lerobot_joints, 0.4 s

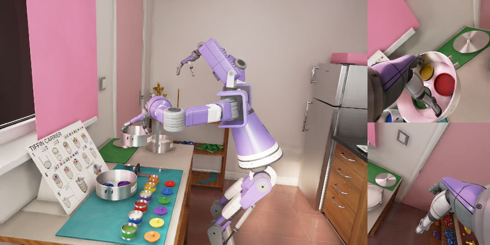R joints 19 123 33 89 115 -77 17, 464 -371 479, 0 0 -100, 100 0 0, 96, tips 15 -12 123, 21 106 124, 4 106 125, -13 107 122. L joints 105 55 -79 112 56 -79 64, 545 205 167, -4 -1 -100, -99 -11 4, 96, tips 15 19 117, 22 -131 106, 4 -129 110, -13 -130 105. Torso joints 443. Base. Camera -109 1531 623, 28 -93 -24, -95 -30 6
{"right_j1.pos": 18.8, "right_j2.pos": 123.5, "right_j3.pos": 33.3, "right_j4.pos": 89.0, "right_j5.pos": 114.8, "right_j6.pos": -76.8, "right_j7.pos": 17.3, "right_grip.pos": 100, "right_thumb_x.pos": 14.9, "right_thumb_y.pos": -12.0, "right_thumb_z.pos": 123.1, "right_index_x.pos": 21.1, "right_index_y.pos": 105.6, "right_index_z.pos": 124.2, "right_middle_x.pos": 3.9, "right_middle_y.pos": 106.3, "right_middle_z.pos": 125.3, "right_ring_x.pos": -12.5, "right_ring_y.pos": 106.7, "right_ring_z.pos": 121.6, "left_j1.pos": 105.5, "left_j2.pos": 55.1, "left_j3.pos": -78.8, "left_j4.pos": 111.7, "left_j5.pos": 55.6, "left_j6.pos": -78.9, "left_j7.pos": 63.7, "left_grip.pos": 100, "left_thumb_x.pos": 14.8, "left_thumb_y.pos": 19.2, "left_thumb_z.pos": 117.3, "left_index_x.pos": 22.0, "left_index_y.pos": -130.8, "left_index_z.pos": 106.0, "left_middle_x.pos": 3.7, "left_middle_y.pos": -129.0, "left_middle_z.pos": 109.5, "left_ring_x.pos": -13.1, "left_ring_y.pos": -130.1, "left_ring_z.pos": 104.8, "t1.pos": 443.0, "forward.pos": 0.0, "left.pos": 0.0, "turn_left.pos": 0.0}

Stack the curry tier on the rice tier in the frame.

{"right_j1.pos": 18.8, "right_j2.pos": 123.5, "right_j3.pos": 33.3, "right_j4.pos": 89.2, "right_j5.pos": 114.7, "right_j6.pos": -76.8, "right_j7.pos": 17.3, "right_grip.pos": 100, "right_thumb_x.pos": 14.9, "right_thumb_y.pos": -12.0, "right_thumb_z.pos": 123.1, "right_index_x.pos": 21.1, "right_index_y.pos": 105.6, "right_index_z.pos": 124.3, "right_middle_x.pos": 3.9, "right_middle_y.pos": 106.3, "right_middle_z.pos": 125.3, "right_ring_x.pos": -12.6, "right_ring_y.pos": 106.7, "right_ring_z.pos": 121.6, "left_j1.pos": 105.5, "left_j2.pos": 55.3, "left_j3.pos": -78.7, "left_j4.pos": 111.8, "left_j5.pos": 55.6, "left_j6.pos": -78.8, "left_j7.pos": 63.7, "left_grip.pos": 99, "left_thumb_x.pos": 25.0, "left_thumb_y.pos": 57.3, "left_thumb_z.pos": 79.3, "left_index_x.pos": 21.0, "left_index_y.pos": -130.8, "left_index_z.pos": 106.0, "left_middle_x.pos": -2.1, "left_middle_y.pos": -152.2, "left_middle_z.pos": 88.8, "left_ring_x.pos": -13.1, "left_ring_y.pos": -147.1, "left_ring_z.pos": 88.8, "t1.pos": 443.1, "forward.pos": 1.0, "left.pos": -10.3, "turn_left.pos": -0.7}
